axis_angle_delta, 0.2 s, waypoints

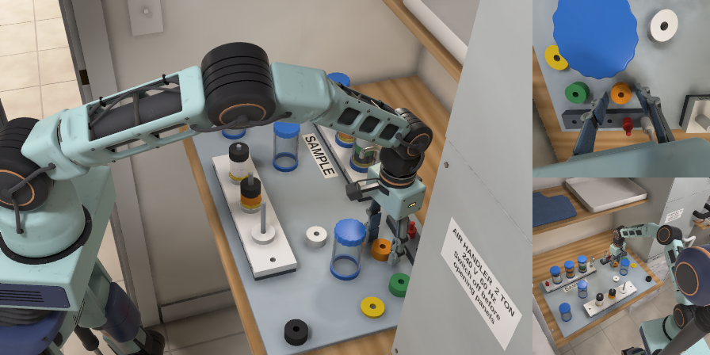R 620 148 41, 0 0 -100, -56 83 0, 58. Base. Camera 430 -692 989, -4 73 -68, 100 6 1

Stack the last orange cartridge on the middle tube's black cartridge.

position: 0.0 0.0 -0.1; gripper: 3.7
base: 0.0 0.0 0.0
